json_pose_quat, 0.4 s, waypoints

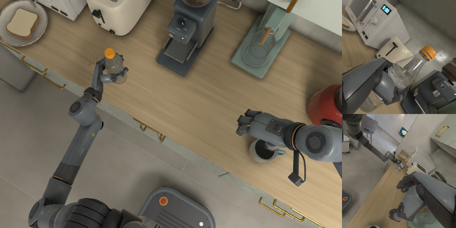R 459 -33 330, -1 0 -100, 8 100 0, 61, tips 17 8 123, 27 85 125, 6 85 125, -16 85 121. L 516 467 110, 82 -57 -11, -57 -82 4, 31, tips 17 -24 122, 26 -72 123, 6 -70 123, -15 -75 120. Camera 238 75 1183, 19 14 -97, 50 -86 -2
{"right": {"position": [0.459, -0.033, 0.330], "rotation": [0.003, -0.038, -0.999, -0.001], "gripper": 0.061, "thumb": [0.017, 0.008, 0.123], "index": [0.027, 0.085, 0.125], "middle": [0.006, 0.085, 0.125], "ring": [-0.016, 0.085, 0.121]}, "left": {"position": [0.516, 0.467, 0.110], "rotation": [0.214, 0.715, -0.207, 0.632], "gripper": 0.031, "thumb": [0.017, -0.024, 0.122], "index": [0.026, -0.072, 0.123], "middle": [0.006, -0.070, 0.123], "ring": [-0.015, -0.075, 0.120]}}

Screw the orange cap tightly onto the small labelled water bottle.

{"right": {"position": [0.459, -0.034, 0.330], "index": [0.027, 0.085, 0.124]}, "left": {"position": [0.515, 0.466, 0.098], "rotation": [0.214, 0.707, -0.208, 0.641], "gripper": 0.015, "thumb": [0.020, -0.045, 0.117], "index": [0.027, -0.059, 0.121], "middle": [0.006, -0.067, 0.122], "ring": [-0.018, -0.072, 0.119]}}
